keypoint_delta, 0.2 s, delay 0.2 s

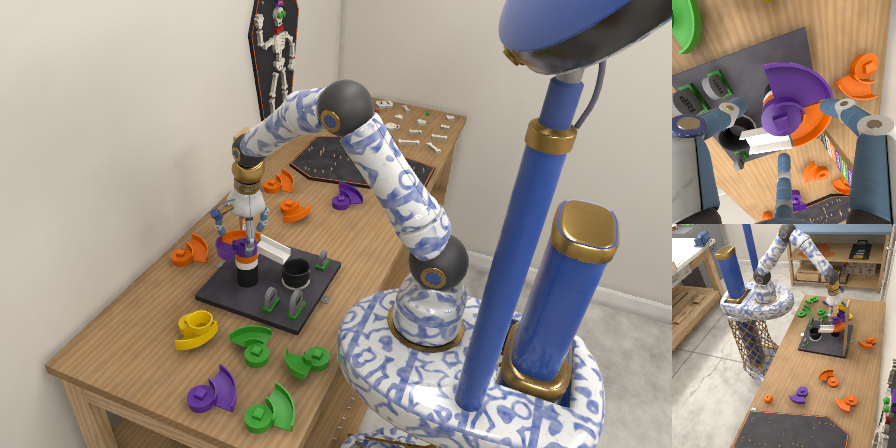R -189 832 1063, -11 99 6, -34 -9 94, 92, tips 0 -54 146, 46 27 146, -46 27 146. Base. Camera 999, 3 59 80, 100 -5 0

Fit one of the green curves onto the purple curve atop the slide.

R507465441530499498490504491t500500500i501500500m499500500
